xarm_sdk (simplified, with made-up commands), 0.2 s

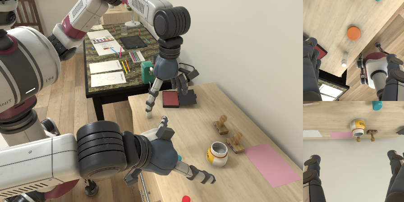R 823 7 1006, 40 71 -58, -86 50 2, 126, tips 0 -76 145, 23 103 129, 0 74 147, -23 103 129. L 684 183 1011, -3 0 -100, -27 -96 1, 126, tips 0 76 145, 23 -74 147, 0 -74 147, -23 -74 147. Camera 896 -297 1391, -38 70 -61, 88 48 0
right.set_servo_cartesian([822.8, 6.8, 1006.1, 177.8, 54.2, -122.1])
right.set_gripper_position(850)
right.move_thumb(0.0, -75.5, 145.0)
right.move_index(23.0, 102.6, 129.3)
right.move_middle(0.0, 73.6, 146.7)
right.move_ring(-23.0, 102.6, 129.2)
left.set_servo_cartesian([684.5, 182.6, 1011.4, 179.6, 1.5, -15.6])
left.set_gripper_position(850)
left.move_thumb(0.0, 75.7, 144.9)
left.move_index(23.0, -74.1, 146.5)
left.move_middle(0.0, -74.1, 146.5)
left.move_ring(-23.0, -74.1, 146.5)

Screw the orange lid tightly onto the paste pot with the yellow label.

right.set_servo_cartesian([821.5, 7.2, 990.6, 177.8, 54.3, -121.9])
right.move_thumb(0.0, -75.3, 145.1)
right.move_index(23.0, 102.9, 129.1)
right.move_ring(-23.0, 102.9, 129.1)
left.set_servo_cartesian([682.6, 182.9, 994.7, 179.6, 1.6, -15.6])
